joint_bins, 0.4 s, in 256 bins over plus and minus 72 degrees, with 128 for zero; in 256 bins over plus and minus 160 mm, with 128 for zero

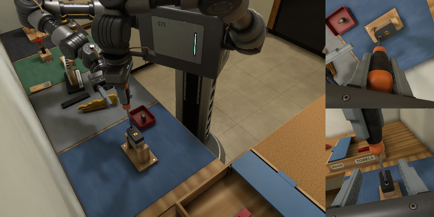R joints 110 46 -118 138 2 -27 -82, 479 -44 1136, 48 84 -26, 87 -49 0, 60. L joints 136 -4 -113 79 -74 50 100, 505 4 1190, 0 0 -100, 94 33 0, 29. Torso joints 720. Base. Camera 920 370 1689, -60 -35 -72, -46 89 -4

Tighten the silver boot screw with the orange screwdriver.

128 128 128 128 128 128 128 138 134 126 117 132 145 134 60 0 128 128 128 128
